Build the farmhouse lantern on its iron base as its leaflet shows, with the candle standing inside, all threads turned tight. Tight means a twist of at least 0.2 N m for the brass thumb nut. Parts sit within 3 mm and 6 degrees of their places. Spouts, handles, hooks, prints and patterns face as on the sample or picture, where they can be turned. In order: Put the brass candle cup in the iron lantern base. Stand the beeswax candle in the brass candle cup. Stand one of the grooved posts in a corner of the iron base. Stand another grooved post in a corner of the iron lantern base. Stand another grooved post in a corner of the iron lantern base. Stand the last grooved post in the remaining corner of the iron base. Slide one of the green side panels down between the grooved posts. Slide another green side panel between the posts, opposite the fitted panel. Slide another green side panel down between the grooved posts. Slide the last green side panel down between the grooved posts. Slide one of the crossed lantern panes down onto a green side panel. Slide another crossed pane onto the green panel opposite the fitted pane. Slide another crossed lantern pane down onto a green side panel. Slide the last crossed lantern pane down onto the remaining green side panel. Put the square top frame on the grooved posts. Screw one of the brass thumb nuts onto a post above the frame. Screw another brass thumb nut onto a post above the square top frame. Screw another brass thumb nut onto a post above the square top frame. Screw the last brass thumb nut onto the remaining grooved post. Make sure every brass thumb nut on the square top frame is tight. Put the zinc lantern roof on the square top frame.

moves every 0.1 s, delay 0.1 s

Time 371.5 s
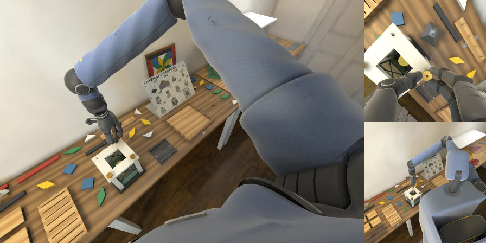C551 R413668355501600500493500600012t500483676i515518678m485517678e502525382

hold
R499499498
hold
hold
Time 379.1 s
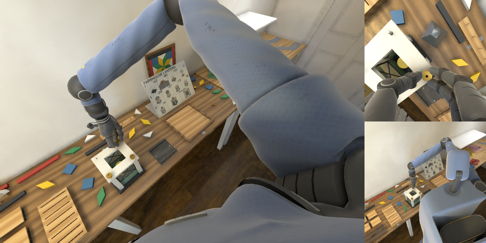C551 R413672354500600500493500600012t500483676i515518677m485516677e500528382

R499502498
R500501498
R500500499500500501500
hold
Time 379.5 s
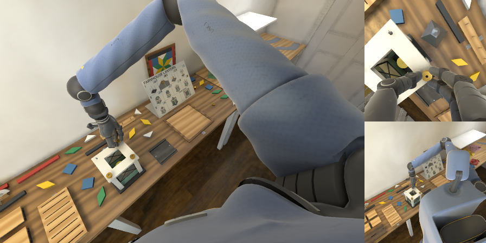C551 R413672354501600501493499600012t500483676i515518677m485516677e499528382

hold
R499499499
hold
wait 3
R499499498500514500500
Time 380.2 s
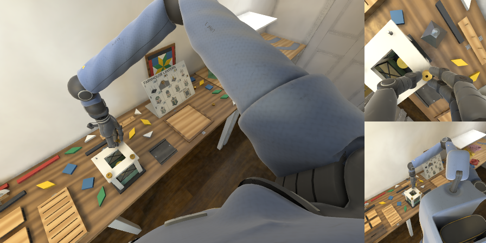C551 R413672354500600500493500600012t500482676i515517677m485516677e500528382

R499499498500529500500
R499499499500540500500
R498499499500547500500
R498499499500549500500
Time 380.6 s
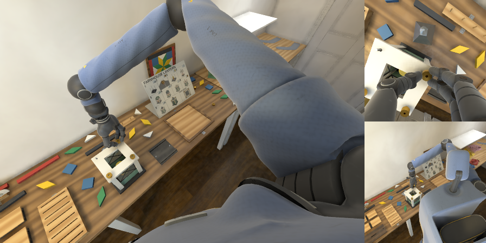C551 R412672354500600500539500592012t500482676i515517677m485516677e502533383

R499499499501550500500
R499500500501550500500e506518504
R499499500501548500500
R499499500501548500500
